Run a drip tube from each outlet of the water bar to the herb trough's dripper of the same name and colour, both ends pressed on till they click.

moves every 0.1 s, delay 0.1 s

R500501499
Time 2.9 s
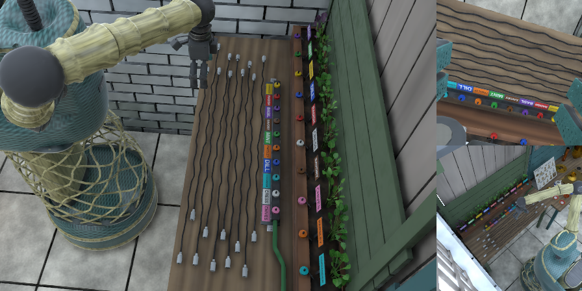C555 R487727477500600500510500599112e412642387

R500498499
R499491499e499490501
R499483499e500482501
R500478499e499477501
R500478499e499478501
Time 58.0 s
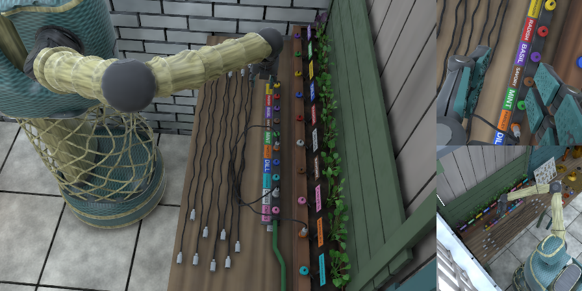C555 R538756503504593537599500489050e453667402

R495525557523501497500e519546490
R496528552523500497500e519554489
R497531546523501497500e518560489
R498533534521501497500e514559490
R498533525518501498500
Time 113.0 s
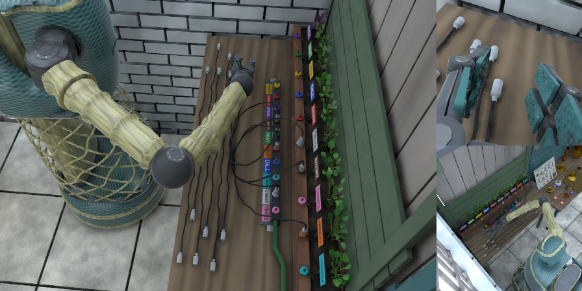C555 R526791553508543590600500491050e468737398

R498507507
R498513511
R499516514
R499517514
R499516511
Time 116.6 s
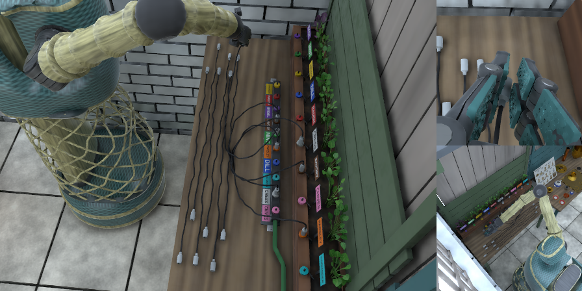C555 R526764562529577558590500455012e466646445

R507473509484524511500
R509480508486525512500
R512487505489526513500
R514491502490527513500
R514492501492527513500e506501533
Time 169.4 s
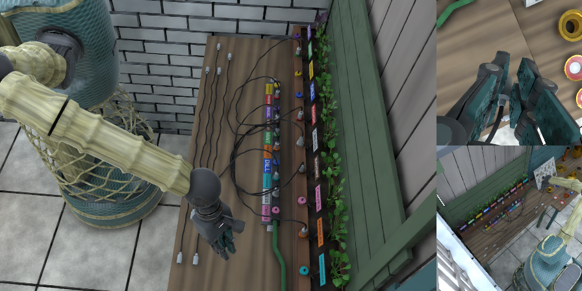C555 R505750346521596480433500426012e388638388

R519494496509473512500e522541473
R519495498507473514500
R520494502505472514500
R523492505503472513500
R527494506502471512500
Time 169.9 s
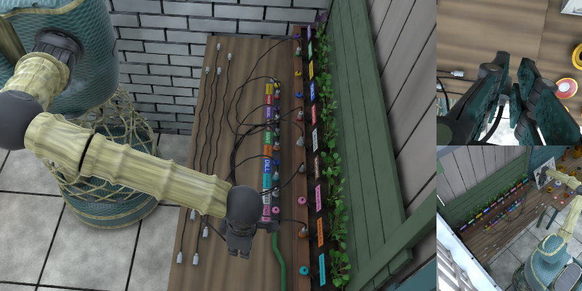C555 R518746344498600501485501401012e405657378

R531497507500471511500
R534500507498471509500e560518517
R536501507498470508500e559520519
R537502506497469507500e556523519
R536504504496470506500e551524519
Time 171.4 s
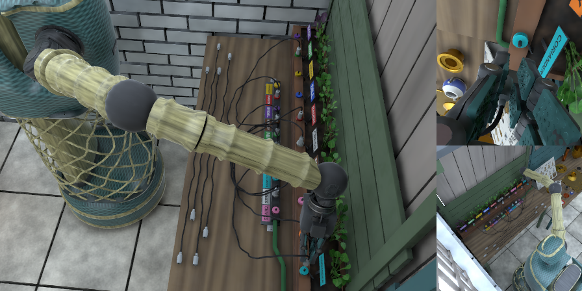C555 R560762347494591458599501487012e450672396

R498505502500495499500
hold
R499499501500500500500
hold
hold
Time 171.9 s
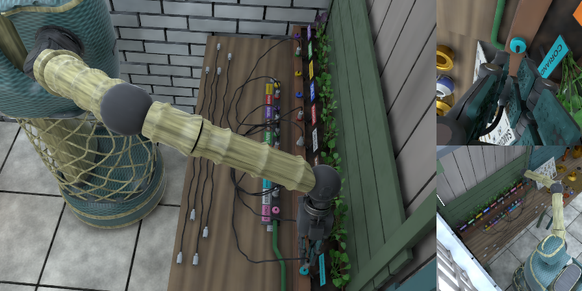C555 R560763347496591458600501492012e449672395

hold
hold
R498498501
hold
hold
hold
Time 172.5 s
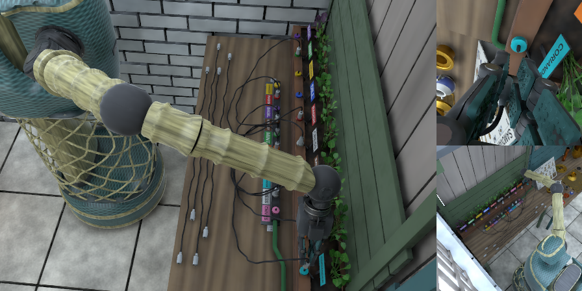C555 R560763347496591458600500492012e449672395

R500505503
R501511504499500500500
R502517504
R503520505499500500500
R502519505
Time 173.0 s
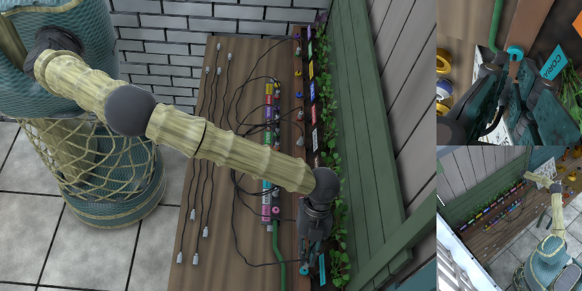C555 R561769348496590458600501492012e451674396

R501515504499500500500
R500511502
R499509501e507508503
R499509501501499499500e505508500
R499511501502499499500e504511498
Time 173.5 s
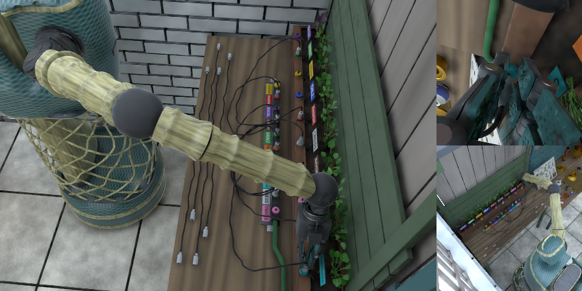C555 R562776349496590457600500492012e454677397

R498515500503500500500
R498518500504500500500
R498522500
R498522499505500501500
hold
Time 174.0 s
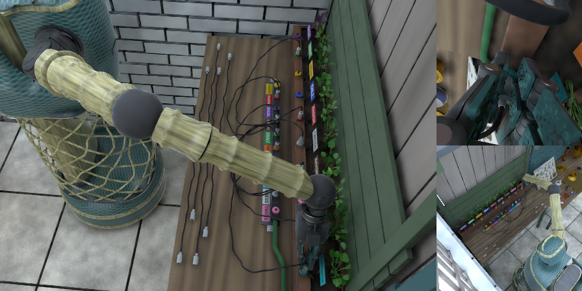C555 R562778349497590457600499492012e455679396

R498519500504500500500
R498512500502500500500
R498506501501500501500
R498501501500500501500
R499497502
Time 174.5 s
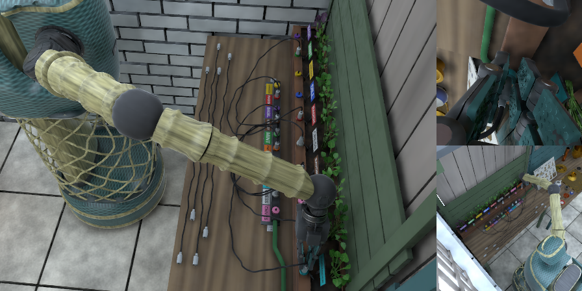C555 R562778349497590457600500492012e454678396

R499496502
hold
R498496502499500500500
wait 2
R499498502
R499499502499500500514
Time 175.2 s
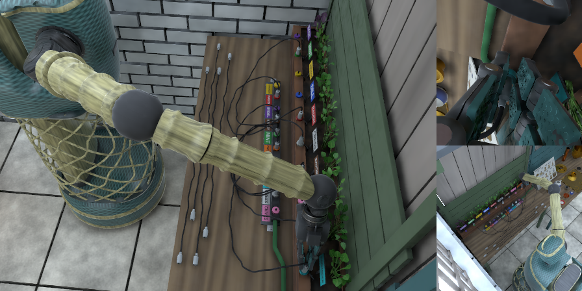C555 R562778349497590457600500492012e454678396

hold
hold
hold
hold
R498496503
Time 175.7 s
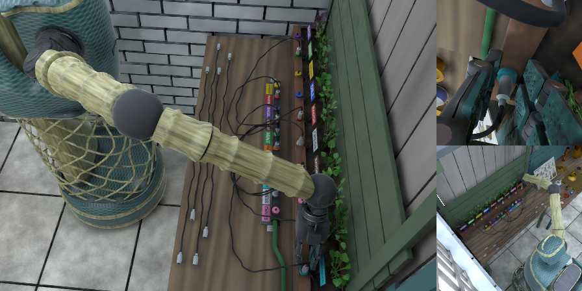C555 R562778349497590457600500492027e454678397

R499491506500501500510
R499482509500502500500
R498475512501504500523
R494469513503510500500
R489466512505516499500e499490504
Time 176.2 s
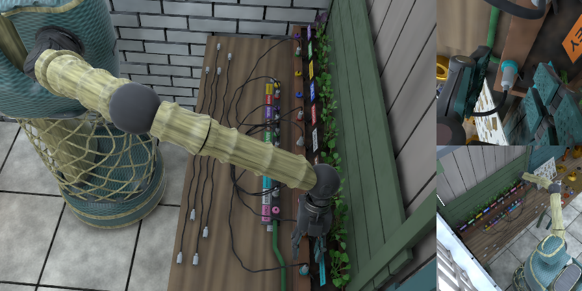C555 R561769353494591458599500487050e453674397

R484468509507523498500e496492501
R479473507509529497500e493496496
R475481506509532495500
R473487506509532494500
R470493507509533493500
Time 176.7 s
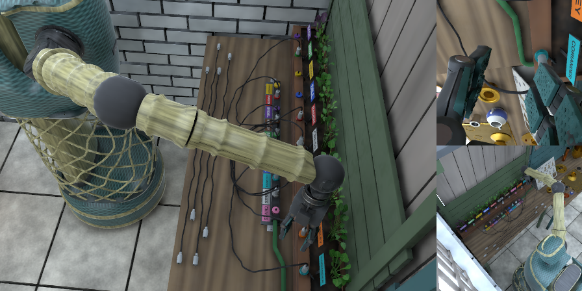C555 R551755357485596477581499442050e447667396

R469495507508533492500
R468497506506533492500e465492482
R467497507505533491500e461490482
R466496508504532490500e455490482
R466496509503532489500e453489484
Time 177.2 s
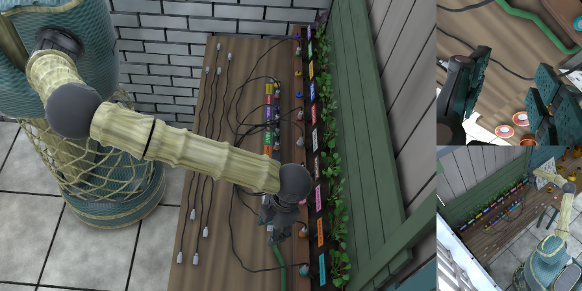C555 R535752360494600497531499405050e426661385

R466497509502532489500e453487488
R466497510500532489500e455483494
R466499511498532489500e460477503
R467501512497531489500e468471513
R470504513495531489500
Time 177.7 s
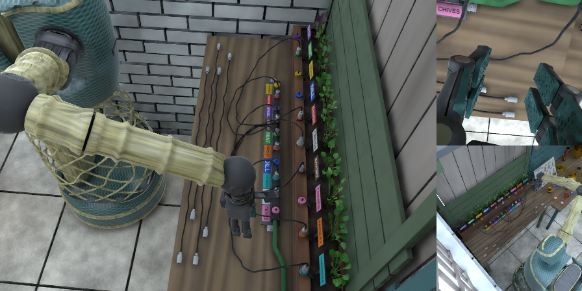C555 R515752365517598494465500406050e394646383

R473508514493530488500
R478509513492526490500
R481510512492523492500e520466543
R484510511492521492500e523475538
R485510510492519493500e529479539
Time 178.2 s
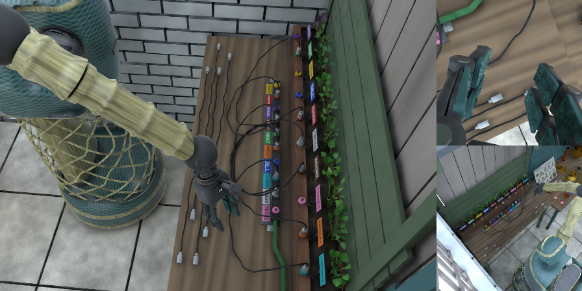C555 R503757372527591469425500433050e398624407

R486509511492518494500e533483539
R487509512492518495500e539487542
R488509512491518495500e546491548
R488510511490519496500e545497542
R487511511490520496500e536505525
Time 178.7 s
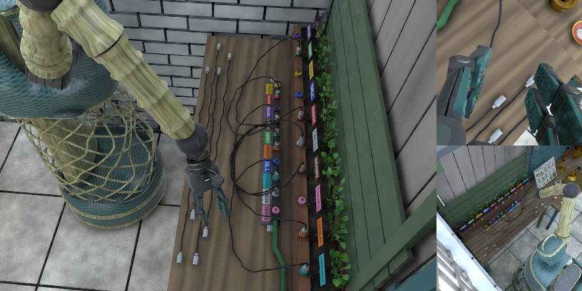C555 R496762377521582447407499462050e419616433

R487516512488521496500e542512522
R488523514485522497500
R492531515482520498500e565533518
R496539515480516499500e562548493
R498542511481512500500e556556479
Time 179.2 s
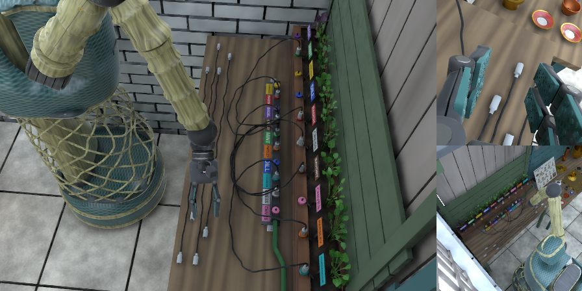C555 R491777385501561421400499498050e447630441

R499540507483509500500e555556493
R500531506486506500500
R501518507491504501500
R499508505496502500500
R498504501499501500500
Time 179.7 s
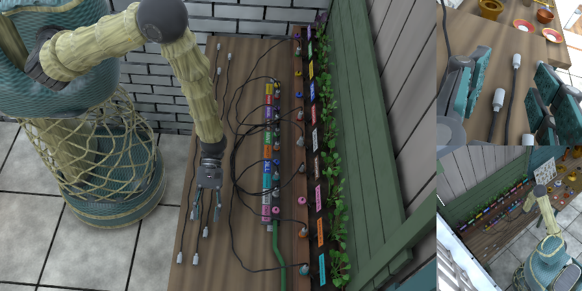C555 R492791387491543410400500510050e466649443

hold
hold
hold
hold
R499505498500500499473
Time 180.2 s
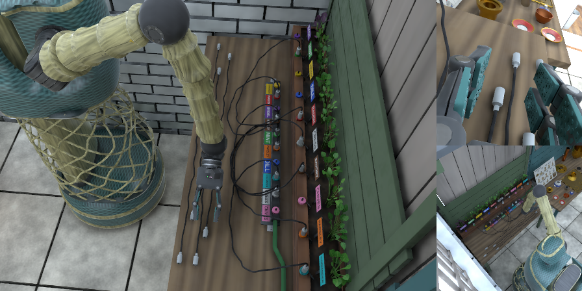C555 R492791387491543410401499510050e468650444

R500511496
R500517494501500500500
R499521493
R498520494
R499515497
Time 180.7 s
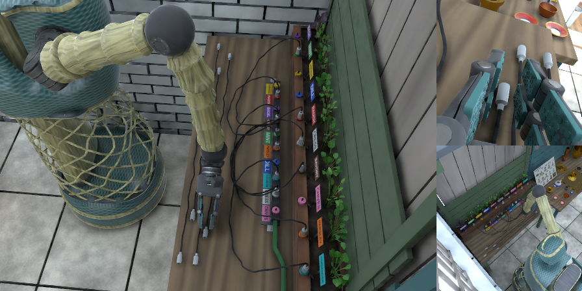C555 R492801384490544410401500510023e472658440

R499509500501499499500
R499505501
R499502500500500500500
hold
hold
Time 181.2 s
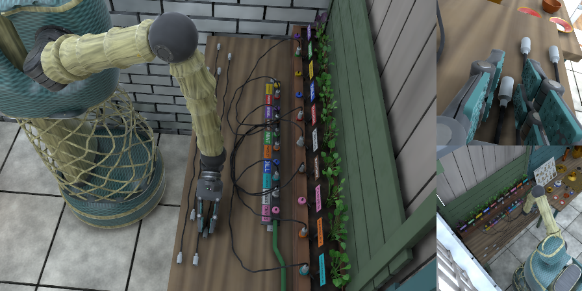C555 R492803383491544411400500510023e473660439

hold
R499501501500500499477
hold
R499501501500500500500
hold
hold
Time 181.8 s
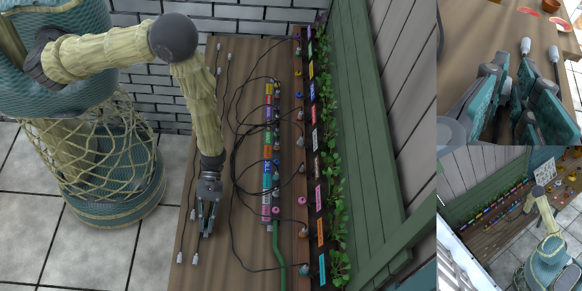C555 R491803383491544411400500510013e473660439

hold
R500496501
R500491503
R500482506
R500473509500498500500
R500464515504495500500
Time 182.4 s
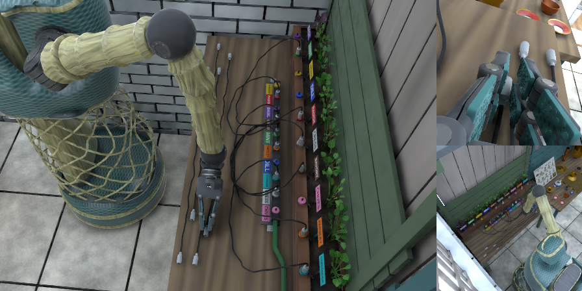C555 R492799384491544411400500510012e471656440

R501459521509492499500e461452503
R501459525514488500500e452447505
R502462527516486501500e443449497
R503463528517485501500e436455486
R504464528519484503500
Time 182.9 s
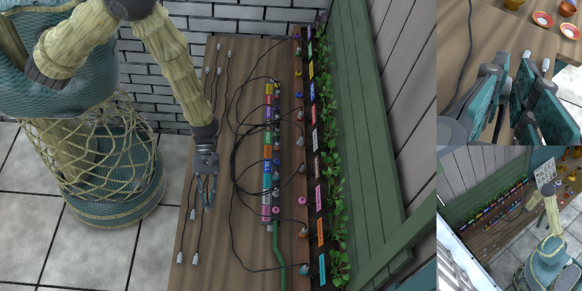C555 R493778396507560420400500491012e448630442

R505464529519484504500
R508467532519482505500
R511470534519480507500
R515476537517477508500
R520483539516475509500e469517448
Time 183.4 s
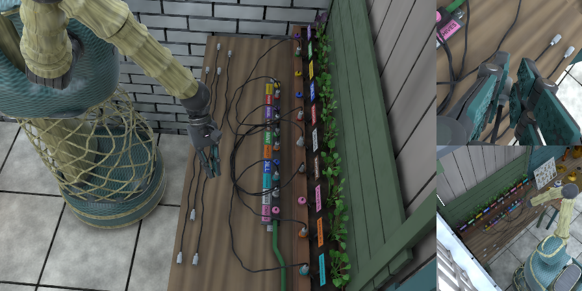C555 R497757415523586455411499454012e407614427

R523488542514474510500e485529442
R525491543513473511500e500536444
R526493544512473512500e515539454
R527494545511473513500e528538465
R527494547509472513500
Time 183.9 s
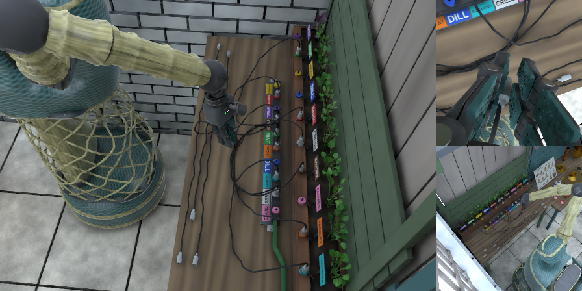C555 R510751438518598487445499417012e409630404

R527494547508472514500
R527496548506472515500
R527498549504472514500
R527500551502471512500
R527502552501471510500
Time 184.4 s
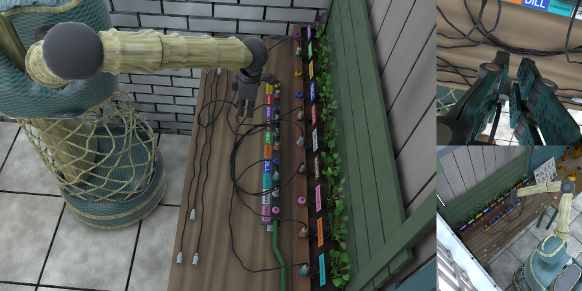C555 R524748461496600500490499401012e431640406

R526504551499470509500
R525505551498470508500
R525505552498470507500
R524505551497470507500
R523510546496470506500e540517551
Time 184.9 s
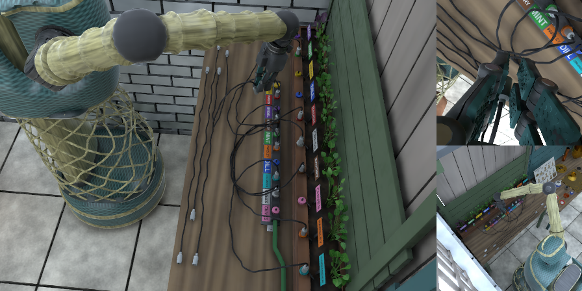C555 R540749492480597489551500414012e464650434

R522516541495471505500
R520526531494471505500
R519536520494471504500
R516544511494472503500
R512546506495473501500
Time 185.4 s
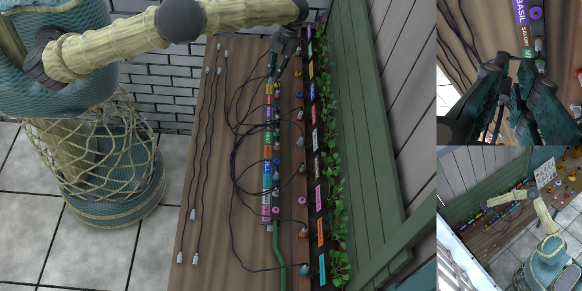C555 R551760509481593469586501450012e478659454

R507540503496477500500
R503532502497481500500
R500522501499486500500
R499513500500491499500
R499506500500496499500
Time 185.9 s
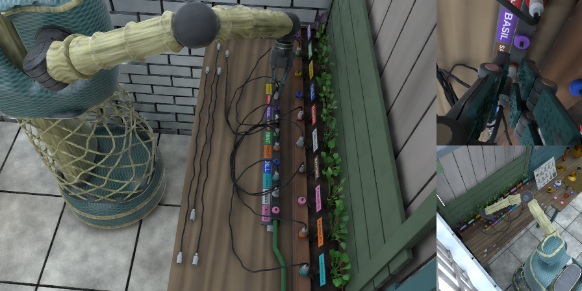C555 R555780511495591458599501489012e484669460

hold
R499500501500500500500
hold
hold
hold
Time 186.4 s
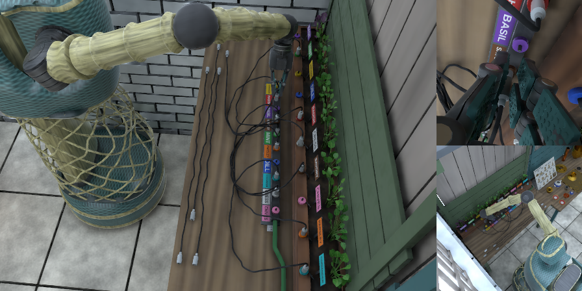C555 R555781511496591458600500492012e484669460

R499501501
R499502500
hold
hold
hold
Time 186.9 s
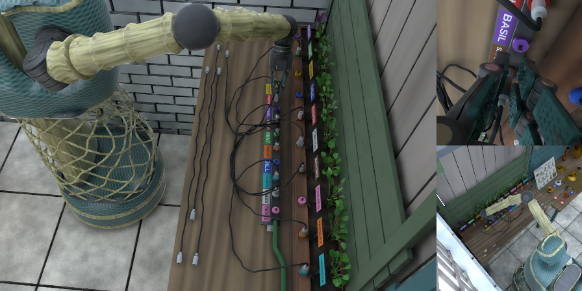C555 R555782510496591458600500491012e485669460

R501504503
R502510504499500500500
R504516505498500500500
R505520507
R504519507498499500500
R502516504
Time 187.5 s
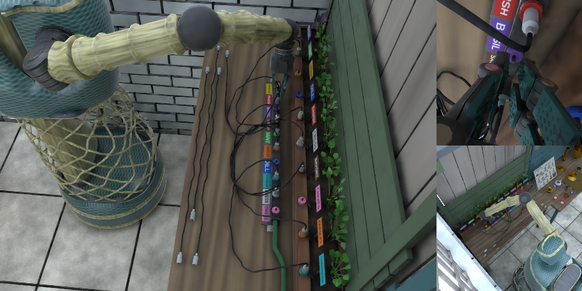C555 R557789512496590456600501491012e488676465

R501512502500500499500e503505505
R499510501e502504502
R499509501
R499511500501500500500
R499515500503500500500
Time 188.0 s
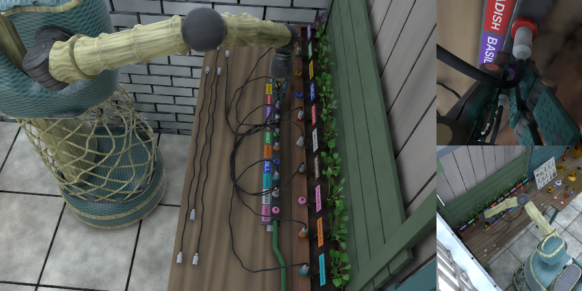C555 R558794513496589455600500492012e489677467

R499517499504500500500
R498520498
R498523498505500500500
hold
R498516499504500501500
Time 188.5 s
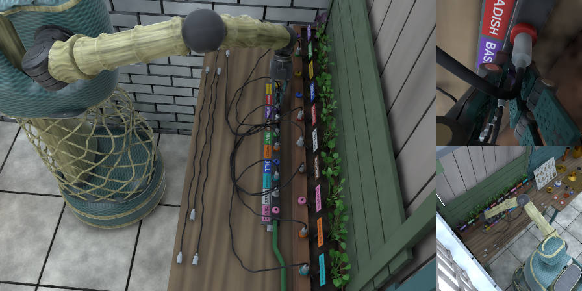C555 R558797513497590456600499492013e490679467

R499510500502500501500
R499504500501500501500
R499500501500500500500
R499497501
hold
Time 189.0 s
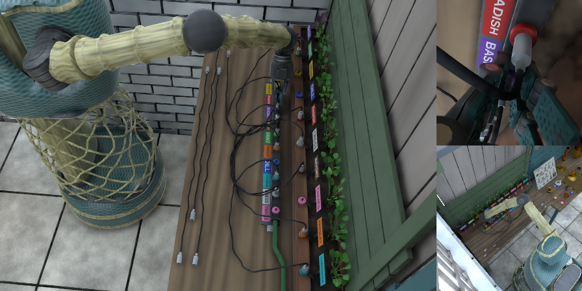C555 R558797513497590456600500492012e490678467

R500497501499500500500
hold
hold
R499498501499500500500
R499499501499500500514
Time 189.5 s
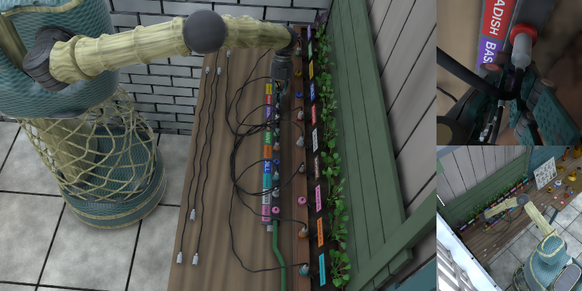C555 R558797513496590456600500492012e490679466

hold
R499500501
hold
R499501501
R499496503
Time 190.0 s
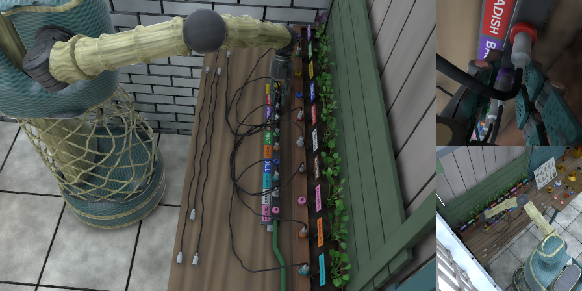C555 R558796513496589455600500492027e490678467

R500489506
R500479511
R500471514500500500508
R501462517
R501453519500500500511
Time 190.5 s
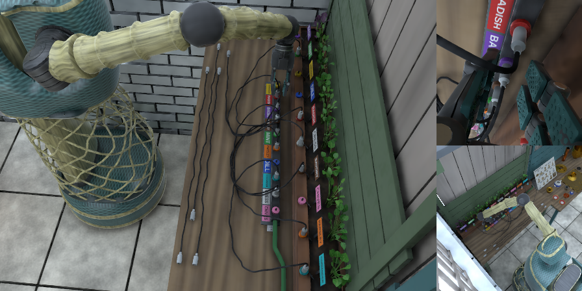C555 R558786518496589456600500492035e488674468

R501446520
R501442519500500500507
R501440519e488476511
R500439519
R495444520503500500500
